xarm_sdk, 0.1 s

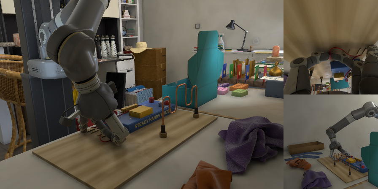R 661 -143 816, -7 39 -92, -100 3 9, 4, tips 0 -17 158, 30 115 165, 0 11 160, -30 109 169. Base. Camera 1174 -512 1098, -70 67 -25, 69 72 -3
arm.set_servo_cartesian([661.3, -143.0, 816.5, 174.5, 22.7, -94.0])
arm.set_gripper_position(24)
arm.move_thumb(0.0, -16.5, 158.1)
arm.move_index(30.3, 115.3, 165.0)
arm.move_middle(0.0, 11.0, 159.7)
arm.move_ring(-30.3, 109.2, 169.4)
base.move(0.0, 0.0, 0.0)

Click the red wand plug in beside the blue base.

arm.set_servo_cartesian([661.5, -143.0, 822.3, 175.0, 22.9, -93.8])
arm.set_gripper_position(0)
arm.move_thumb(0.0, -4.8, 151.4)
arm.move_index(30.3, 107.5, 170.8)
arm.move_middle(0.0, -7.0, 148.4)
arm.move_ring(-30.3, 107.1, 171.1)
base.move(0.2, 0.0, 0.0)
